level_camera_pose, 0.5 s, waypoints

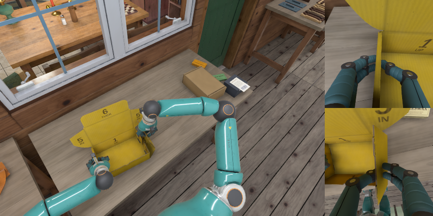R -49 864 510, -14 99 8, 86 8 50, 1, tips 0 -3 144, 12 15 146, -12 15 145. L -284 958 412, -38 67 64, 86 1 51, 3, tips 0 10 143, 12 -11 144, -12 -11 145. Base. Camera 1006, 3 79 62, 100 -4 0
R488716377486599508586508550001t500500500i500500500m500500500 L429740353462567564586501551003t500500500i500500500m500500500 B500500500

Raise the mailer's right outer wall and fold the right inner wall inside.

R481715374474596510583517552000t500510494i500493497m500495499 L429740353462567564586500551000t500480488i500514494m500513495
